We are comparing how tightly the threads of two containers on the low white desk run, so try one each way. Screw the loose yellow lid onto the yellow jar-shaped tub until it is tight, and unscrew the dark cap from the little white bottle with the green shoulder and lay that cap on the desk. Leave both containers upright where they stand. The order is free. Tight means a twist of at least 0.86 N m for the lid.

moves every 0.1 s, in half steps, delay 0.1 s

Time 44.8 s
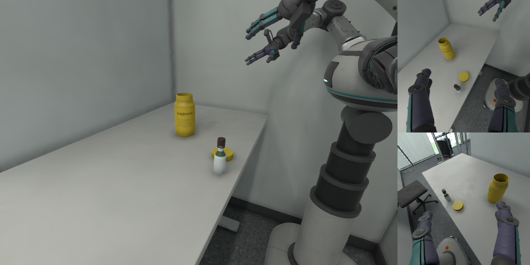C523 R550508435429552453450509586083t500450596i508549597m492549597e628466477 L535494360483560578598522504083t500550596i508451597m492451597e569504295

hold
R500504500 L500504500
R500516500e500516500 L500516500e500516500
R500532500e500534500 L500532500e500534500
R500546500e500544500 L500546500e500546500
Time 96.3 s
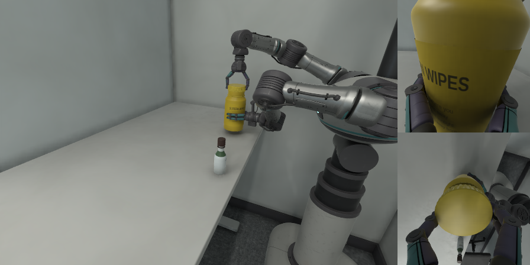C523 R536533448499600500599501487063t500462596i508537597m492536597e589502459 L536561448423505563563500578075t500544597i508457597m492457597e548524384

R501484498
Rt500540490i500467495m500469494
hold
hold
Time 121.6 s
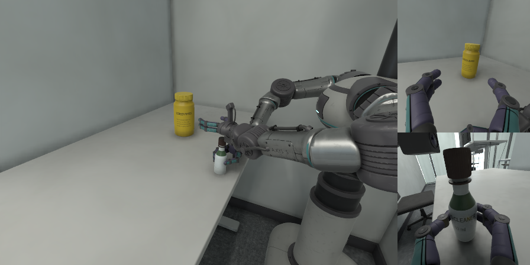C523 R515573373431514429428500569026t500481595i508518597m492519596e576536437 L508546383449504586586500551061t500539596i508465597m492466597e558525302

Lt500493500i500505500m500505500
Lt500493500
Lt500497500i500507500m500507500
Lt500503500i500501500m500501500
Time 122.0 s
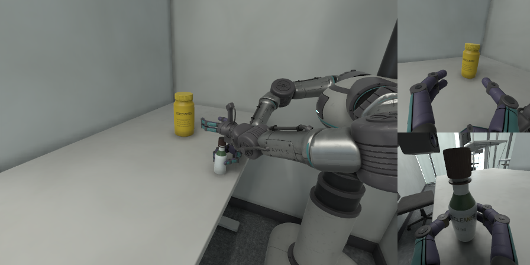C523 R515573373431514429428500569026t500481595i508518597m492519596e576536437 L508546383449504586586500551046t500530596i508472597m492473597e558525302

L500500500t500501500
L501512498t500499500i500499500m500499500
L502530497t500486498i500509499m500509499
L503542495t500499500i500499500m500499500
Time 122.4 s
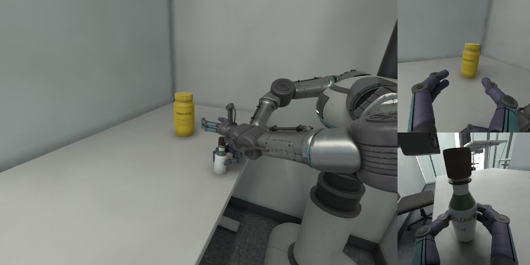C523 R515573373431514429428500569026t500481595i508518597m492519596e576536437 L508547383449503586586500551045t500530596i508474597m492475597e557526302

L502544497t500499500i500499500m500498500
L499538502t500504500i500495500
L497530505t500501500m500497500
L497518505
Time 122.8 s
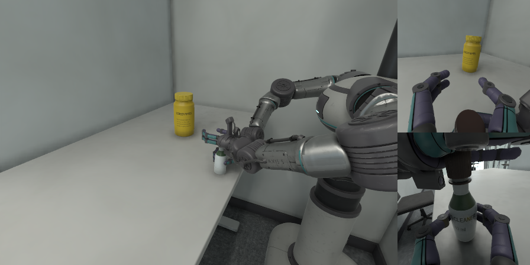C523 R515573373431514429428500569026t500481595i508518597m492519596e576536437 L508556382449503586586500551040t500527596i508475597m492475597e555526305

hold
hold
hold
Lt500496501i500502501m500501501
Lt500484503i500505503m500505503
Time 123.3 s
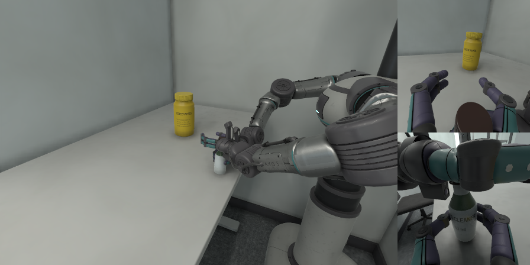C523 R515573373431514429428500569026t500481595i508518597m492519596e576536437 L507558383449504586586500551042t500527596i508473597m492474596e553526306

Lt500469501i500513505m500512506
Lt500458494i500517505m500517505
Lt500461487i500517503m500517503
Lt500475488i500512501
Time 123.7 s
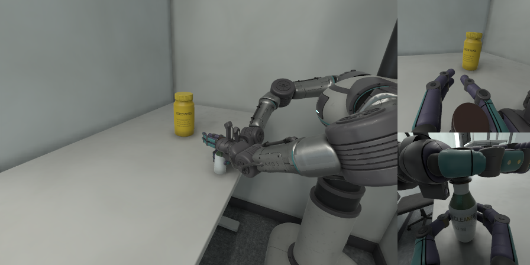C523 R515573373431514429428500569026t500481595i508518597m492518596e576536437 L507558383449504586586500551000t500494598i508484602m492484603e553526306

Lt500483488m500511498
Rt500532481i500471485 Lt500488492i500518495m500518495
Lt500494495i500545468m500544467
Lt500501495i500542429m500541428
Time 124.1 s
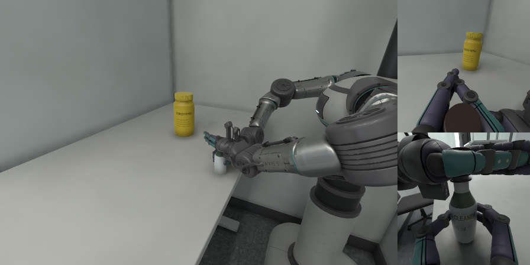C523 R514573373431514429428500569026t500481595i508519597m492519596e576536437 L507558383449503586586500551000t500488596i508488604m492489603e553526306

Lt500506495i500514415m500513415
Li500484430m500483430
Lt500506498m500473459
Lt500505499i500477477m500476476
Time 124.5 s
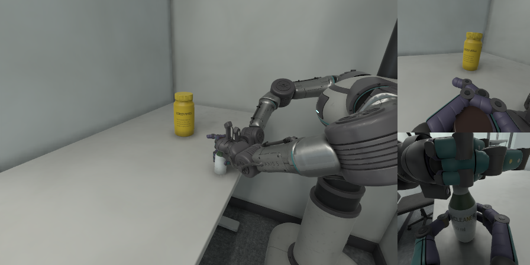C523 R515573372431514429428500569026t500481595i508518597m492518596e576536437 L507558383449503586586500551000t500492591i508523535m492523535e553526306

Li500476480m500476479
L503500499498500499500t500501499i500475479m500475479
Lt500490488m500476479
Lt500490489i500476480
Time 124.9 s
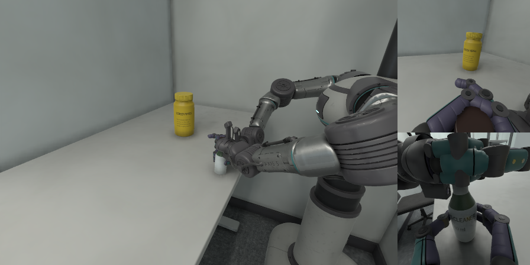C523 R515573372431514429428500569026t500481595i508518597m492518596e576536437 L507558383449503586586500551000t500494589i508522534m492522534e553526306

Lt500491490
Lt500493490i500477480m500477479
Lt500494490
Lt500495490
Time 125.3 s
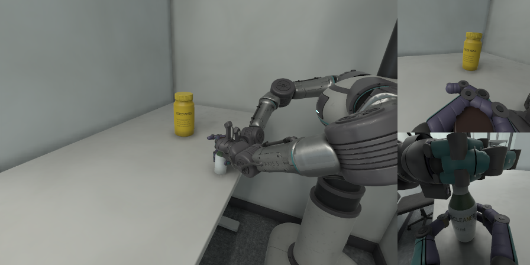C523 R515573372431514429428500569026t500481595i508518597m492518596e576536437 L507558383449503586586501551000t500485577i508522533m492522534e553526306

hold
hold
hold
L499500497498494499500
L498500496498486499500
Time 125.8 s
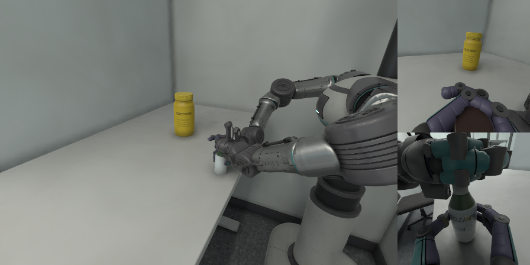C523 R515573372431514429428500569026t500481595i508518597m492518596e576536437 L507558383449503586586501551000t500483571i508522533m492522534e553526306

L494500494500478500500
L493500492500472500500
L493500492499468497500
L493500489499466497500
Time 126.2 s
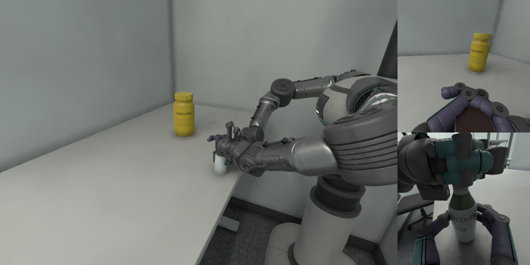C523 R515573372431514428428500569026t500481595i508518597m492518596e576536437 L506558382437503578578501563000t500483571i508522533m492522534e553526307

L493500489498466499500
L494500487498464499500
L495500488498464499500
L495500488498464499500
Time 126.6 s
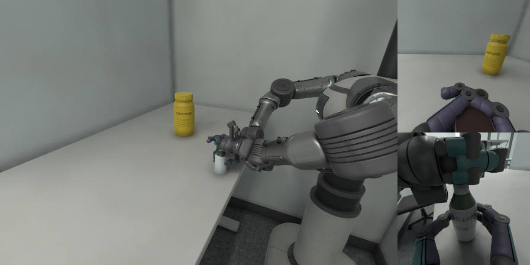C523 R515573372432514428427500569026t500481595i508519597m492519597e576536437 L504558380421503561561500579000t500483571i508522533m492522534e550525309

Rt500531482i500470484m500470484 L496500486498464499500
L499500486500466500500t500499498
Rt500530484i500469483m500468483 L499500486500464500500t500500494
L499500486498464499500t500501494
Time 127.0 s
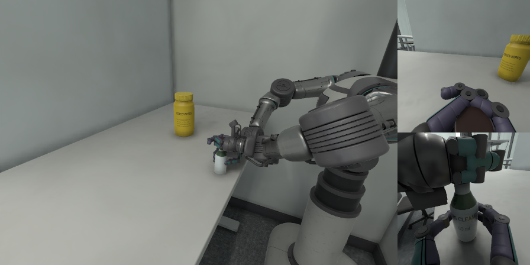C523 R515573372432514428427500568026t500482594i508519598m492520598e576536437 L503558377409503541541501591000t500483571i508522533m492522534e547525314

L499500486498464499500t500501495e482506527
L501500487500464500500t500502495e482512531
L501500487500464500500t500499497
L503500488500464500500t500497500
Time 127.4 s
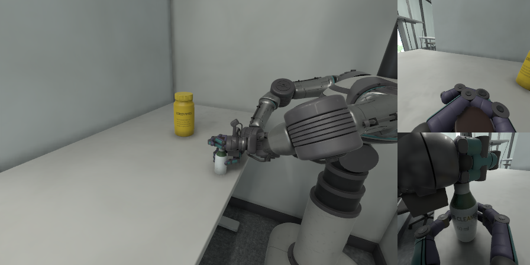C523 R515573372432514428427500568026t500481595i508519597m492519597e576536437 L502558374402503518518501598000t500485565i508522533m492522534e543526320

Rt500533481i500472485m500472485 L504500489500466500500t500497498
L504502489500468500500t500498496
L502502492500480500500t500499494
Lt500500493
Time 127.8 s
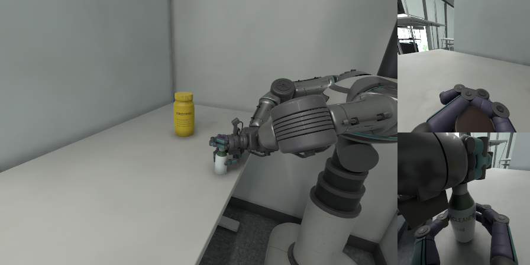C523 R515573373431514429428500569026t500480596i508517597m492517596e576536437 L502558371400503493493501600000t500484565i508522533m492522534e540528326

Lt500501493
Lt500502494
Lt500500501i500479481m500479480
Lt500501511i500487487m500487486
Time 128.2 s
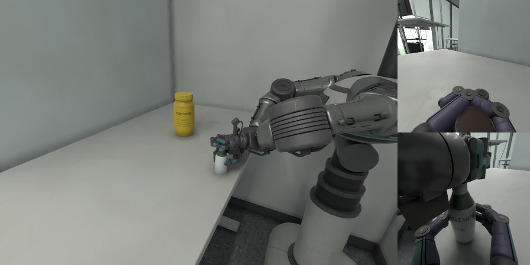C523 R515573373431514429428500569026t500480596i508517597m492517596e576536437 L502558370401504490490501599000t500486559i508522533m492522534e540528327

Lt500514530i500504508m500504505
Lt500541536i500499541m500500538
Lt500557526i500468564m500470562
L500500500t500553511i500423557m500424555
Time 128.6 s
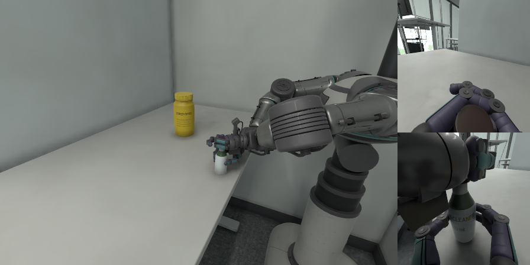C523 R515573373431514429428500569026t500480596i508517597m492517596e576536437 L502558370401504490490501599000t500495585i508527540m492527543e540528327

Lt500539498
Lt500532493
Lt500540491i500426523
Lt500551489
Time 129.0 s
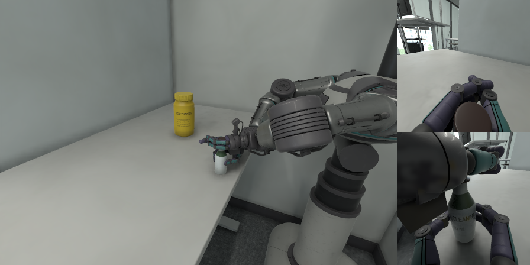C523 R515573373431514429428500569026t500480596i508517597m492517596e576536437 L502558370401504490490501600000t500510600i508526581m492526581e540528327

Lt500562485i500431514m500432514
Lt500544483i500455499m500463496
Lt500504498i500500499m500496499
Lt500498501i500525502m500520503
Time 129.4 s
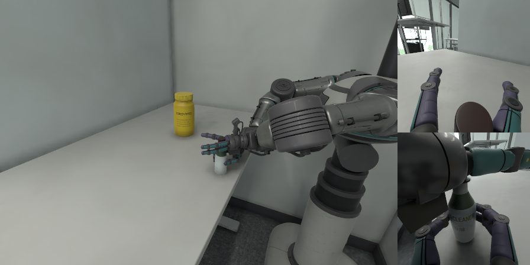C523 R515573373431514429428500569026t500480596i508517597m492517596e576536437 L502558370401504490490501600083t500563588i508460601m492458600e540528327

Lt500496503i500527502m500527503
Li500527498m500527501
Li500520496m500524497
Lt500499501i500515495m500518496
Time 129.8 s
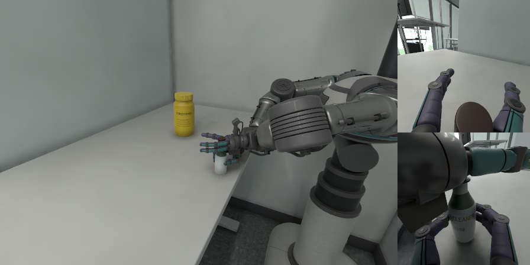C523 R515573373431514429428500569026t500480596i508517597m492517596e576536437 L502558370401504490490501600070t500560590i508481603m492476603e540528327

Li500511495m500513496
Li500508494m500509495
Li500507494m500507495
Li500506494m500505495
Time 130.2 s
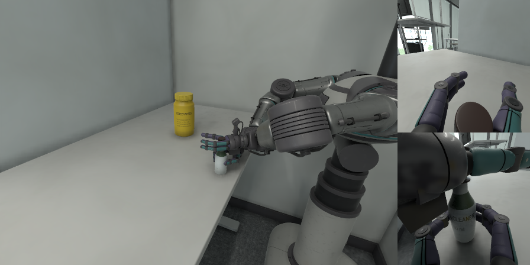C523 R515573373431514429428500569026t500480596i508517597m492517596e576536437 L502558370401504490490501600049t500560590i508501596m492498598e540528327

Li500505493m500505494
Li500505493m500505494
Li500504493m500505493
Lt500492504i500486505m500487503
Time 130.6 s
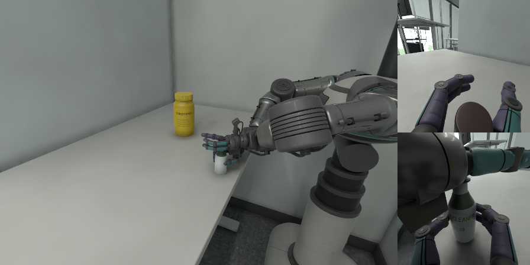C523 R515573373431514429428500569026t500480596i508517597m492517596e576536437 L502558370401504490490501600041t500560591i508508588m492506591e540528327

Lt500479506i500464511m500465508
Lt500480505i500463511m500460508
Lt500488502i500466505m500469504
Lt500500499i500476501m500478500
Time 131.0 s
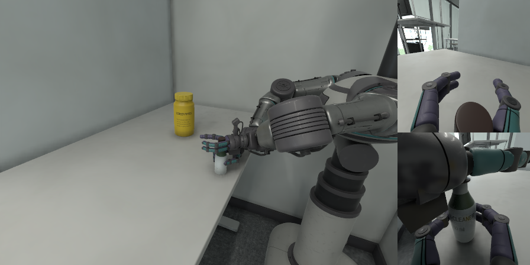C523 R515573373431514429428500569026t500480596i508517597m492517596e576536437 L502558370401504490490501600050t500544596i508483596m492482597e540528327

Lt500507500i500479499m500483499
Lt500508500i500486499m500487499
Lm500492500
Li500495499m500494499
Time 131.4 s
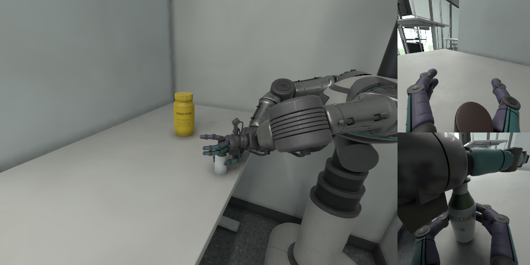C523 R515573373431514429428500569026t500480596i508517597m492517596e576536437 L502558370401504490490501600078t500546596i508456597m492457597e540528327

Lt500502500
L500494500t500497500i500502500m500502500
L499470502498500499500t500492500i500507500m500506500
L498450511491500492500t500489500i500510500m500509500
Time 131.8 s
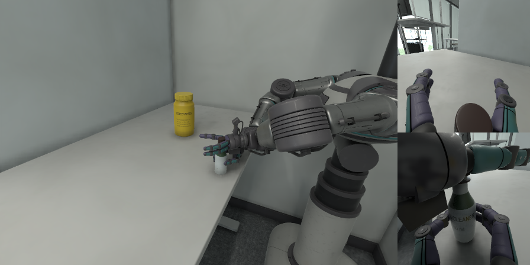C523 R515573373431514429428500569026t500480596i508517597m492517596e576536437 L502557370401504490490501600082t500547597i508454597m492453597e540528327

L498450536468504475500t500489500i500511500m500510500
L497462561446508457500t500492500i500511500m500511500
L498480575433516447500t500493500i500505500m500504500
L498492580432522442500i500505500m500504500
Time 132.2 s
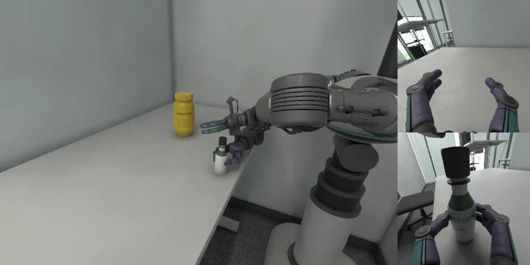C523 R515573373431514429428500569026t500480596i508517597m492517596e576536437 L502548379403522490497530595058t500535597i508466597m492466597e539519330

L497496581433530440500t500501500i500501500m500501500
L497498581437536442500t500494500i500510499m500510499e501468566
L499498578438544443500t500503499i500501500m500501500e503480562
L500498563443550443500t500499499m500501500
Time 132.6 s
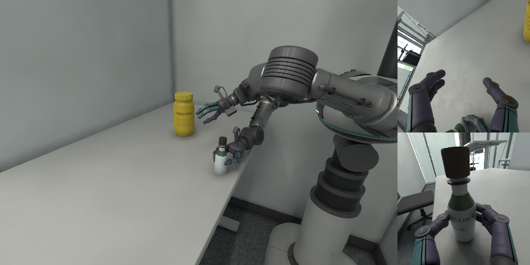C523 R515573373431514429428500569026t500480596i508517597m492517596e576536437 L501548396418556492537564567049t500531597i508472597m492471597e539509345

L508498521448556442500t500500499
L519500476454560443500t500498500
L526498443460566446500
L530498429464570447500
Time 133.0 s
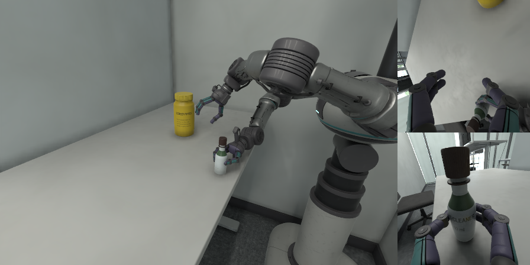C523 R515573373431514429428500569026t500480596i508517597m492517596e576536437 L504548398444583495581556519050t500531596i508470597m492470597e540506348

L530500425471572446500
L529500427477574447500
L528500433486570452500
L524500440492564458500
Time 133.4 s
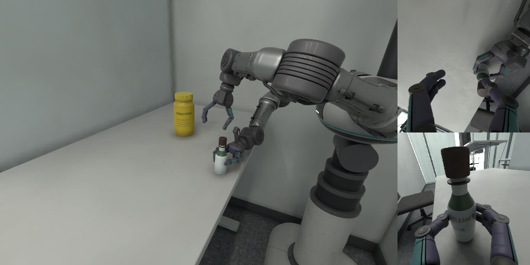C523 R515573373431514429428500569026t500480596i508517597m492517596e576536437 L511548383477597498591520464050t500531596i508470597m492470597e542507334

L518500450496552467500
L515500462499540474500
L509500480499524486500
L502500492500508496500
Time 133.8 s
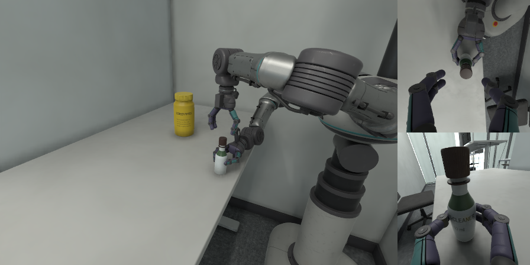C523 R515573373431514429428500569026t500480596i508517597m492517596e576536437 L515549373500600500576500435050t500531596i508470597m492470597e543510326

hold
hold
L500518500t500499500i500502500m500502500
L500534500499500502500t500496500i500505500m500505500
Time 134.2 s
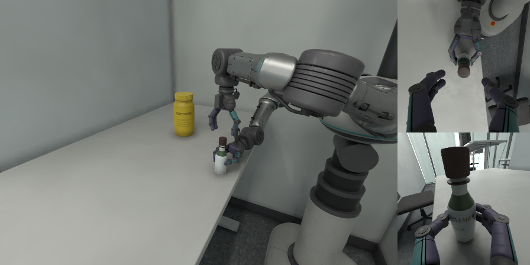C523 R515573373431514429428500569026t500480596i508517597m492517596e576536437 L515549373500600500575500434050t500531596i508470597m492470597e543510325

L501538498
L500530500t500496500i500505500m500505500
L500518500t500496500i500505500m500505500
Lt500495500i500505500m500505500
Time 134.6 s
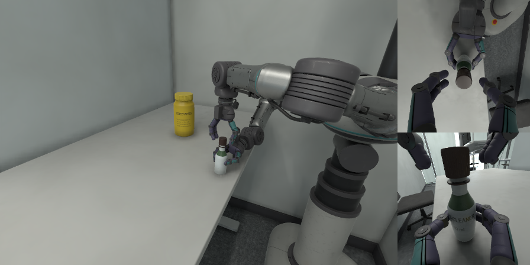C523 R515573373431514429428500569026t500480596i508517597m492517596e576536437 L515556373500600500575500434041t500527596i508475597m492475597e543513325

Lt500495500i500505500m500505500
Lt500495500i500505500m500505500
Lt500495500i500505500m500505500
Lt500495500i500505500m500506500
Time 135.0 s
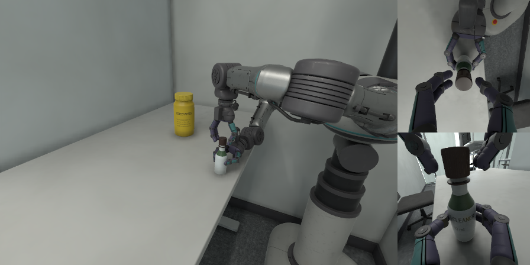C523 R515573373431514429428500569026t500480596i508517597m492517596e576536437 L515557373500600500575500434029t500521596i508480597m492480597e543513325

Lt500495500i500505500m500506500
Lt500495500i500505500m500506500
Lt500495500i500505500m500506500
Lt500494500i500505500m500506500
